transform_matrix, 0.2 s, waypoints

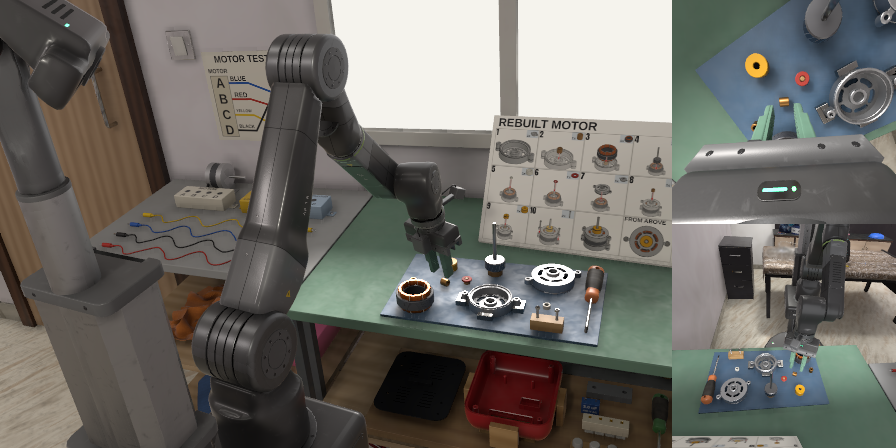R 588 -100 53, 20 -7 -98, -34 -94 0, 28. Base. Camera -550 -576 813, 75 48 -45, 48 -87 -13
matrix: 0.919 -0.341 0.197 0.588 -0.334 -0.940 -0.069 -0.100 0.209 -0.002 -0.978 0.053; gripper: 0.028
base: 0.000 0.000 0.000

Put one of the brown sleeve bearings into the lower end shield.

matrix: 0.920 -0.341 0.192 0.588 -0.333 -0.940 -0.073 -0.100 0.205 0.004 -0.979 0.053
base: 0.000 0.001 0.000
